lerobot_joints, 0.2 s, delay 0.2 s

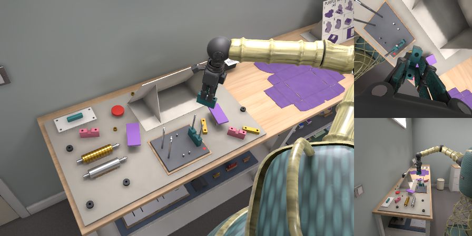R joints 144 69 35 117 -77 -80 14, 610 -437 253, 0 -1 -100, 41 -91 1, 20. Torso joints 727. Base. Camera 130 248 1097, 43 -46 -78, -65 -76 10
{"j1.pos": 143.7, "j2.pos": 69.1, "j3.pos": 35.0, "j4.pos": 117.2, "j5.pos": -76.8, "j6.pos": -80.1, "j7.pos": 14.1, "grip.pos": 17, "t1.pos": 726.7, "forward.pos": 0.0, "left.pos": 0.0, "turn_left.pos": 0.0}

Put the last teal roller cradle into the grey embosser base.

{"j1.pos": 140.7, "j2.pos": 59.8, "j3.pos": 37.5, "j4.pos": 122.1, "j5.pos": -73.3, "j6.pos": -73.1, "j7.pos": 40.5, "grip.pos": 8, "t1.pos": 726.6, "forward.pos": 0.0, "left.pos": 0.0, "turn_left.pos": 0.0}
